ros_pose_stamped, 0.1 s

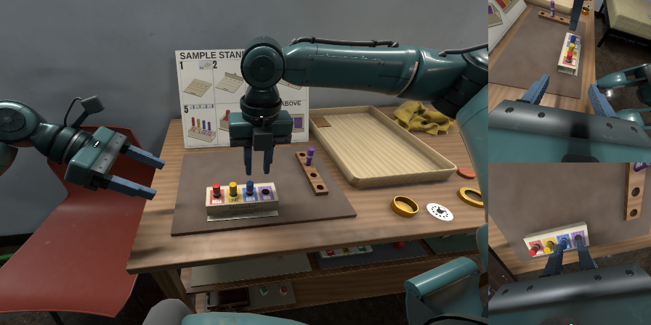R 416 -155 117, 0 0 -100, -21 -98 0, 27. L 444 53 125, -17 -78 -60, -98 20 2, 75. Base. Head -18 40. Camera 110 -26 409, 73 -24 -64, -31 -95 0
right_pose: {position: {x: 0.4164, y: -0.1551, z: 0.1171}, orientation: {x: 0.994, y: -0.108, z: 0.000, w: 0.002}}
right_gripper: {position: 0.0274}
left_pose: {position: {x: 0.4442, y: 0.0531, z: 0.1254}, orientation: {x: 0.569, y: -0.691, z: 0.275, w: 0.352}}
left_gripper: {position: 0.0753}
base: {forward: 0.0000, left: 0.0000, turn_left: 0.000}
head: {pan: -0.313, tilt: 0.698}

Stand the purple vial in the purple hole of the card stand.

right_pose: {position: {x: 0.4297, y: -0.1942, z: 0.1158}, orientation: {x: 0.994, y: -0.108, z: 0.000, w: 0.002}}
left_pose: {position: {x: 0.4441, y: 0.0529, z: 0.1252}, orientation: {x: 0.569, y: -0.691, z: 0.275, w: 0.352}}
base: {forward: -0.0001, left: 0.0000, turn_left: 0.000}
head: {pan: -0.311, tilt: 0.697}
